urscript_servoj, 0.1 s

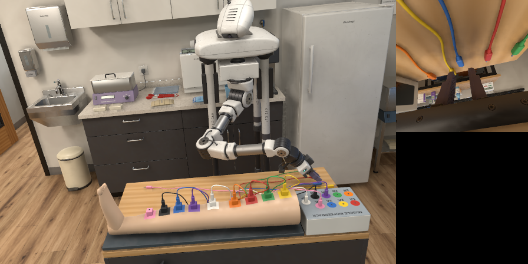R joints 42 67 -86 112 -92 62 154, 678 271 901, -1 68 -73, -100 -1 1, 25. Torso joints 664. Base. Camera 1872 -174 1712, -91 -4 -42, 0 100 -9
servoj([0.7326, 1.1632, -1.5075, 1.9477, -1.6127, 1.0852, 2.6847])
rq_move(198)
set_torso([0.664])
set_base([0.000, 0.000, 0.0000])

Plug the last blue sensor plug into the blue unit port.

servoj([0.7367, 1.1585, -1.5148, 1.9476, -1.6178, 1.0824, 2.6802])
